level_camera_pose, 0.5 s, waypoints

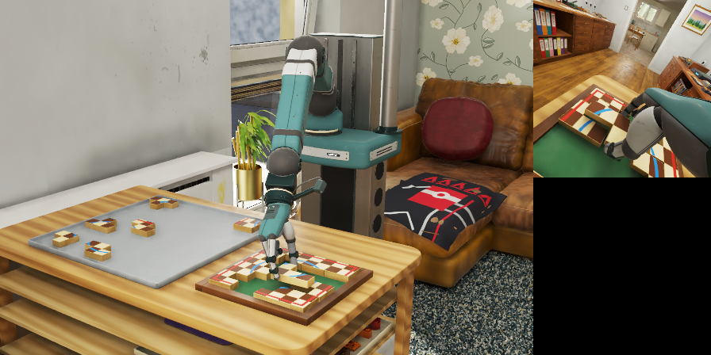R 39 560 1289, 26 95 -18, -57 0 -82, 36, tips 14 12 124, 15 82 125, 6 44 65. Base. Camera 610, 0 27 96, 100 0 0
R510640572526595482443500418036t500500500i500500500m500500500 B500500500

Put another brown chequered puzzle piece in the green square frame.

R510642572527594480440500420021t500506500i500494499
